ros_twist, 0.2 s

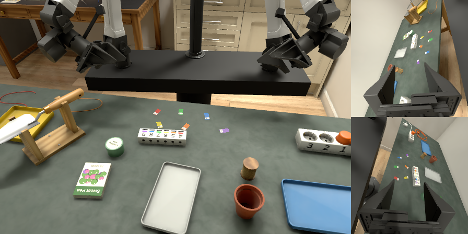R 272 -245 201, 31 81 -50, 92 -11 39, 75. L 240 224 198, 53 -76 -37, -74 -21 -64, 75. Camera 974 0 580, -75 -7 -66, -8 100 -2

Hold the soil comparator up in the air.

right_twist: {linear: {x: 0.000, y: 0.000, z: 0.000}, angular: {x: 0.00, y: 0.00, z: 0.00}}
right_gripper: {position: 0.075}
left_twist: {linear: {x: 0.000, y: 0.000, z: 0.000}, angular: {x: 0.00, y: 0.00, z: 0.00}}
left_gripper: {position: 0.068}
